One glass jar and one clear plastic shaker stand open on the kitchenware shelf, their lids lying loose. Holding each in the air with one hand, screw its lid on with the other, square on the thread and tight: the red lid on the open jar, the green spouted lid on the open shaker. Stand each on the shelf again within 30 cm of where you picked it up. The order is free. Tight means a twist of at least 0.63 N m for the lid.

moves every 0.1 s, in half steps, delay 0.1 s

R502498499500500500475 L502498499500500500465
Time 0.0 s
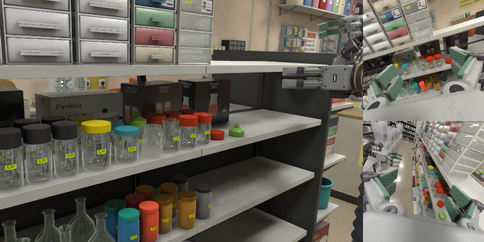C513 R632480549416529454451497587112e687533646 L576514466433507574574499567112e649596383

R490510507501504497500 L487508506
R466528517499510494500 L462524519501502502500
R446546526500516489500 L442544527503504503500
R436560532500520485500 L434562529503506503500
R436568534499522483500 L432574525504508505500
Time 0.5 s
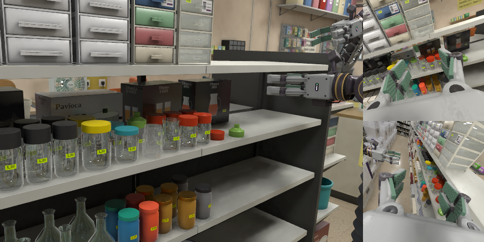C513 R621489554414536463461501592087e690536647 L564523472435505576576499565078e650599387

R437572532500522485500 L434578518506508504500
R440574528500524485500 L437578516509510505500
R442576523502524484500 L436576519510510509500e509530540
R445576519500522485500 L437570525512512512500e499530553
R448572516501520487500 L443558534515516513500e488526562
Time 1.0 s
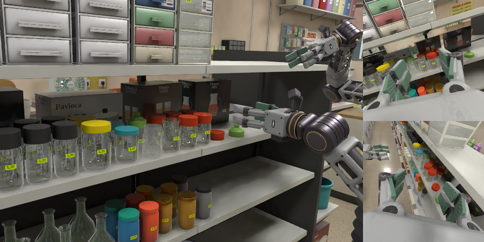C513 R604510561415549481481505598087e688540647 L545544478443494582582500557078e653607396

R452570514501520487500 L451550539517518514500e480524574
R453572512500522489500 L457546541518520516500e477522587
R453576512500522489500 L460540544518522516500e469514594
R455574511500518489500 L462534543519522518500
R456572510500518491500 L462532543521520517500
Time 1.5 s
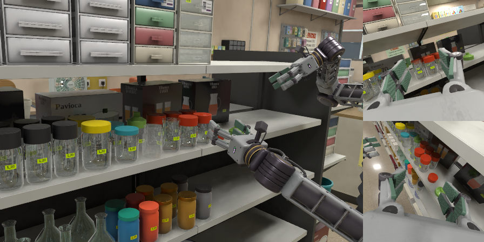C513 R589531565419558496500507600087e680546644 L532557489464472589592504539077e645612419

R458570509499518492500 L461534545519516514500
R459570507499516492500 L458536549514512511500
R458570509500516491500 L458534549503500503500
R456572510500516489500 L460530548494488492500
R455570511500518489500 L467524538487480486500
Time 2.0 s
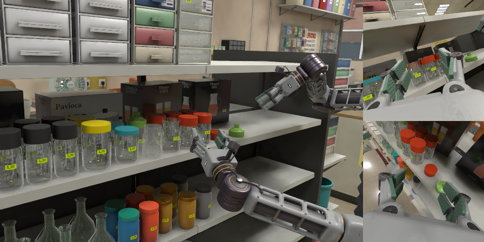C513 R577552568425565509517507598087e673553639 L520567503470462588594506534077e636607435

R451568513499518487500 L474520531482476484500
R443560514500520485500 L478516525480474485500
R437552516500520485500 L481514521480474485500
R435538517500520485500 L482512519480474485500
R438524518501520487500 L485510522482474484500e492492477
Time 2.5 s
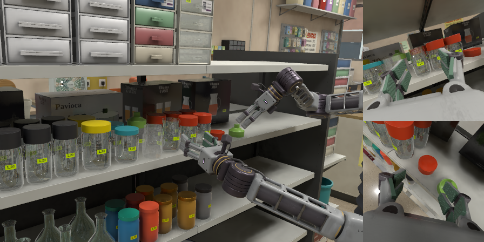C513 R560568573438575521536503593087e660559630 L513572511447483583584501554077e637607431

R450508515500516491500 L486508523483476486500e487488484
R468500512501512493500 L488508523484480487500e478482484
R483494507501508497500 L491506519488486492500e478484490
R493494503500504500500 L495502513493490494500e486490504
L498500510496494495500
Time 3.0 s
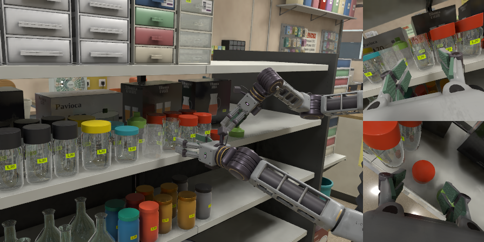C513 R551570576445579528545500589087e653559625 L509575517433498574574500567078e633605427

R502494499500500500500 L501498506497496499500
hold
R501496497
hold
hold
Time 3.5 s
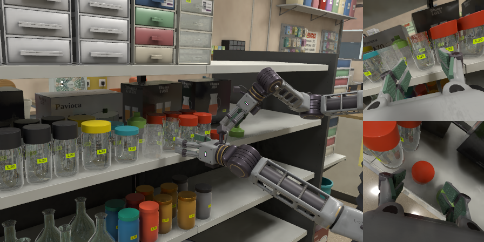C513 R551570576445579528545500589087e653558625 L508575518432500573573500568077e633605429

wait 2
R504496498 L504494498
R506494498 L506492498
hold
R504494498
hold
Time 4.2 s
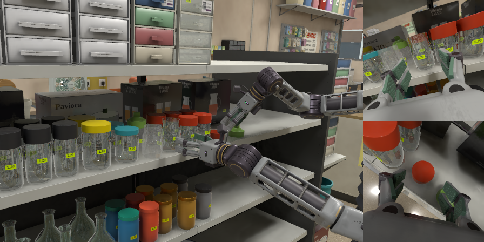C513 R551569576445579528545500589087e653558625 L509575517432500573573500568077e634605429

hold
R481504506500500500497 L487488516
R460510513 L471482534
R451516517 L468486538
R455518517 L473494529
R470516511 L480494524
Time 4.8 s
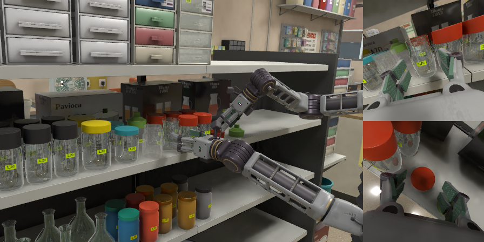C513 R543572579446579528545500589084e649559622 L502573524432500573573500568078e627600435

R483514507 L482494523
R489514505 L482494523
R489516505 L481496526
R488518507 L480496524
R487518506 L481498521
